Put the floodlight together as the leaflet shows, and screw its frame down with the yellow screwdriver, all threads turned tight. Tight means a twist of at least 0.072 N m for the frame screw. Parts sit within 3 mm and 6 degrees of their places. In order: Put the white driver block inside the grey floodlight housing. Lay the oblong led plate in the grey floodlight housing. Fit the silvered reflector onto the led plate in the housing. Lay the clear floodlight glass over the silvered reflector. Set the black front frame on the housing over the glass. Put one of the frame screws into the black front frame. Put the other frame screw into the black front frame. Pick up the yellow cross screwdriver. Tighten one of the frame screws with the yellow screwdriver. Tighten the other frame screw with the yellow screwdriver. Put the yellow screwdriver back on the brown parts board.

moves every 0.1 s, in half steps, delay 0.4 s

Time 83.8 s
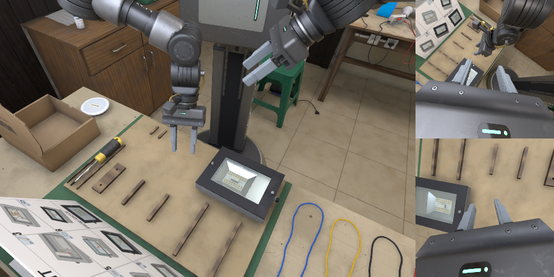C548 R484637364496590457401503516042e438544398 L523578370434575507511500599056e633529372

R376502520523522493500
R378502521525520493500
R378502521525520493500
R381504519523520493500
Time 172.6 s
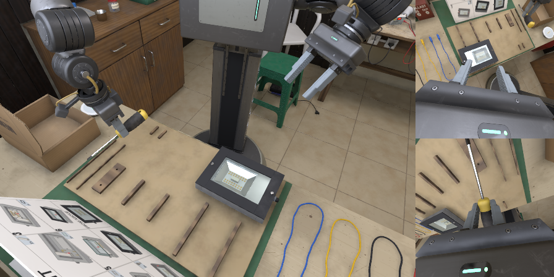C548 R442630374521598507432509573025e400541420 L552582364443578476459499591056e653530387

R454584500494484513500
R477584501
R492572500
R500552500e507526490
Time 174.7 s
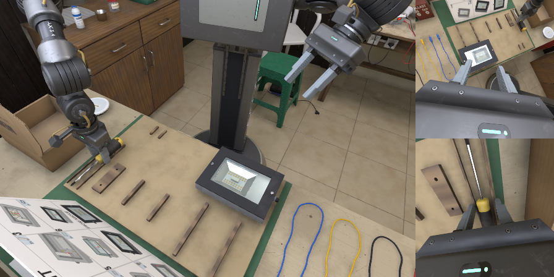C548 R421658373500600500414500552044e399554420 L552582364442578476459498591056e653530387

R510424528481480507500
R511442537475476507500e461456559
R513456538473474506500
R513466538475476507500
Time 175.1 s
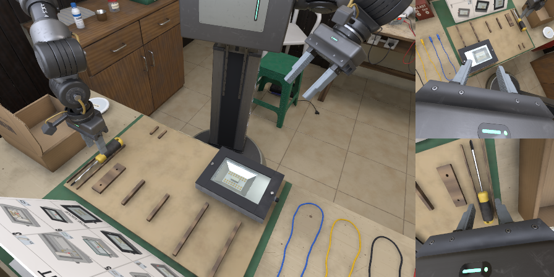C548 R421645374500600498413501550044e397547422 L552582364442578476459498591056e653530387

R511472531477478505500
R509480524484484503500
R506488514489490503500
R504494508
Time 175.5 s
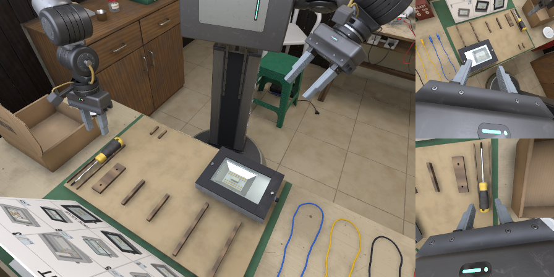C548 R423634381497598481406504535044e389539433 L552582364442578476459498591056e653530387

R501498503
hold
hold
hold
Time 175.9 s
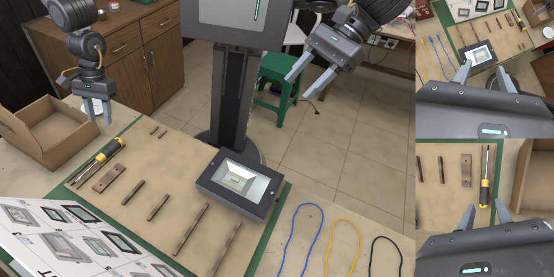C548 R425630385497595470403505525044e385537441 L552582364442578476459498591056e653530387

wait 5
R500500500500498500500
hold
hold
hold
hold
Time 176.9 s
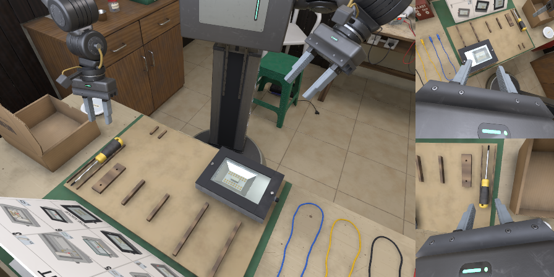C548 R425630385497595470403505525044e384537441 L552582364442578476459499591056e653530387

hold
hold
hold
hold
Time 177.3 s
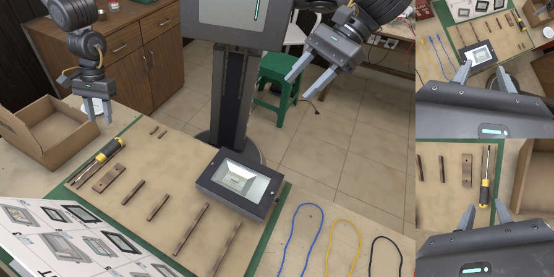C548 R425630385497595470403505524044e384537441 L552582364442578476459499591056e653530387

done
